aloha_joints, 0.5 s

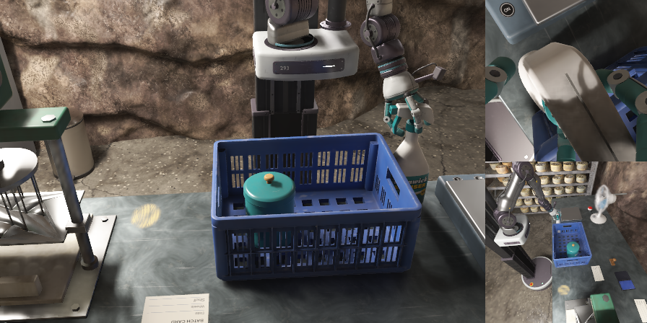R joints -36 39 130 -21 93, 391 240 1063, 43 31 -85, 55 -83 -2, 55, tips 0 -48 123, 24 14 123, -24 14 123. Torso joints 813. Camera 1326 -152 1589, -84 1 -54, 3 100 -4
[-0.623, 0.685, 2.268, -0.371, 1.618, 0.46, 0.000, -0.048, 0.123, 0.024, 0.014, 0.123, -0.024, 0.014, 0.123, 0.813]

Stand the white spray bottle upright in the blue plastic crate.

[-0.623, 0.686, 2.268, -0.370, 1.618, 0.34, 0.000, -0.041, 0.123, 0.015, 0.008, 0.121, -0.014, 0.008, 0.121, 0.813]
